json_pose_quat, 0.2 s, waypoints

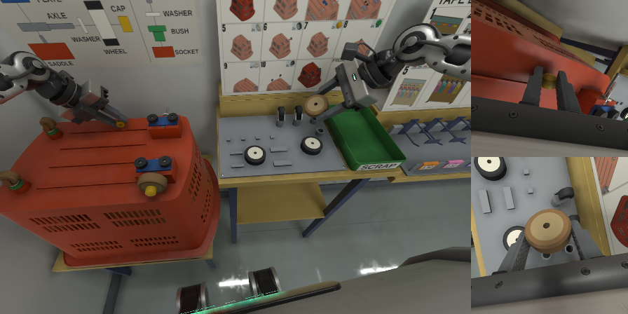R 484 -314 900, 31 48 -82, 95 -12 29, 59. L 599 239 841, 19 -43 -88, 8 -89 46, 21. Base. Head -11 53. Camera 112 -15 1235, 59 -11 -80, -19 -98 0
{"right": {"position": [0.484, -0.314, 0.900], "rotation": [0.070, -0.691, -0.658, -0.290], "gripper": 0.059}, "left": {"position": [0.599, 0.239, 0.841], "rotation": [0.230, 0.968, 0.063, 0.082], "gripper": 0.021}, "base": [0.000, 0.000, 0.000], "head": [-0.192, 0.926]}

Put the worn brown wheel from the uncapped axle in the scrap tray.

{"right": {"position": [0.488, -0.361, 0.886], "rotation": [0.106, -0.736, -0.599, -0.297], "gripper": 0.049}, "left": {"position": [0.599, 0.239, 0.835], "rotation": [0.228, 0.968, 0.062, 0.080], "gripper": 0.000}}
